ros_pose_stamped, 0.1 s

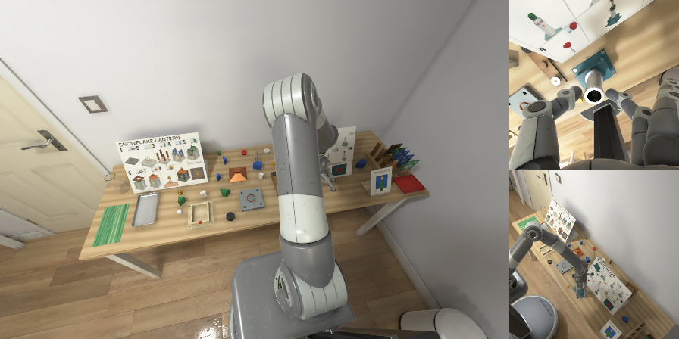R 512 -253 939, 0 0 -100, -59 -81 0, 42, tips 0 -34 176, 30 118 163, 0 32 178, -30 124 157. Camera 15 139 1697, 62 -14 -77, -22 -98 0
pose: {position: {x: 0.5119, y: -0.2535, z: 0.9387}, orientation: {x: 0.951, y: -0.310, z: -0.001, w: 0.001}}
gripper: {position: 0.0424}
thumb: {thumb_x: 0.0000, thumb_y: -0.0339, thumb_z: 0.1759}
index: {index_x: 0.0303, index_y: 0.1176, index_z: 0.1632}
middle: {middle_x: 0.0000, middle_y: 0.0318, middle_z: 0.1781}
ring: {ring_x: -0.0303, ring_y: 0.1242, ring_z: 0.1570}

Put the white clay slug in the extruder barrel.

pose: {position: {x: 0.5115, y: -0.2517, z: 0.9582}, orientation: {x: 0.965, y: -0.261, z: 0.001, w: 0.000}}
gripper: {position: 0.0429}
thumb: {thumb_x: 0.0000, thumb_y: -0.0345, thumb_z: 0.1758}
index: {index_x: 0.0303, index_y: 0.1225, index_z: 0.1592}
middle: {middle_x: 0.0000, middle_y: 0.0325, middle_z: 0.1780}
ring: {ring_x: -0.0303, ring_y: 0.1239, ring_z: 0.1574}
